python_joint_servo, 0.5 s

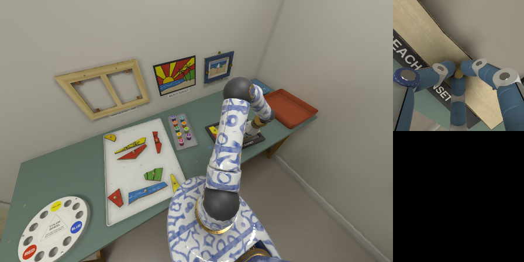R joints 37 49 -37 102 -115 -47 136, 338 -428 83, 29 -1 -96, 35 -93 11, 8, tips 0 -13 146, 11 5 147, -10 5 146. Torso joints 581. Base. Head -29 51. Camera 7 113 800, 55 -31 -78, -48 -87 0
arm.servo_j([0.644, 0.860, -0.649, 1.775, -2.012, -0.828, 2.378])
arm.gripper.move(0.008)
arm.move_thumb(0.000, -0.013, 0.146)
arm.move_index(0.011, 0.005, 0.147)
arm.move_middle(-0.010, 0.005, 0.146)
torso.move(0.581)
base.move(0.000, 0.000, 0.000)
head.move(-0.506, 0.888)

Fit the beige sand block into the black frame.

arm.servo_j([0.661, 0.906, -0.633, 1.755, -1.987, -0.808, 2.357])
arm.gripper.move(0.000)
arm.move_thumb(0.000, -0.003, 0.141)
arm.move_index(0.001, -0.003, 0.141)
arm.move_middle(-0.001, -0.001, 0.140)
